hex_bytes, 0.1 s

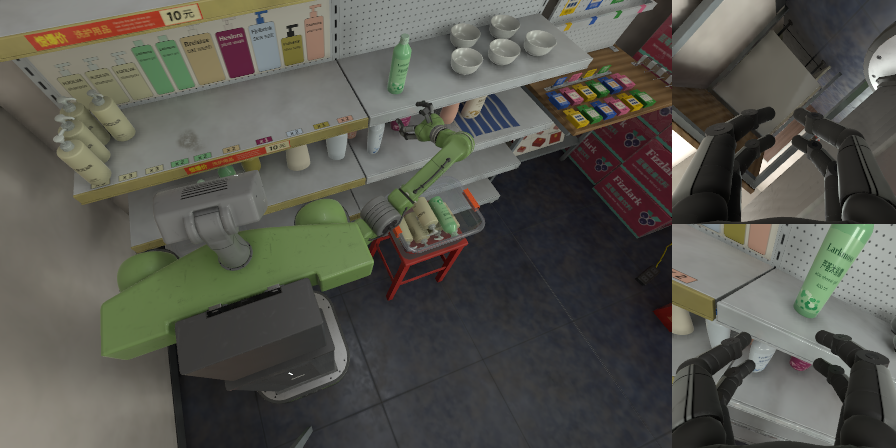R 262 802 859, -40 34 85, 77 -37 51, 71, tips 19 -44 146, 18 43 146, -18 43 146, -18 -44 146. L -391 1411 74, 20 19 -96, 65 71 27, 20, tips 18 18 146, 18 -18 147, -18 -18 147, -18 18 147. Base. Camera 1863, 0 88 47, 100 0 0

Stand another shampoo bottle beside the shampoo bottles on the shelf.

7467487E38707AB6B86FC800800800800800800800800800800800800800800800800800800D8E800800800800800800800800800800800800800800800
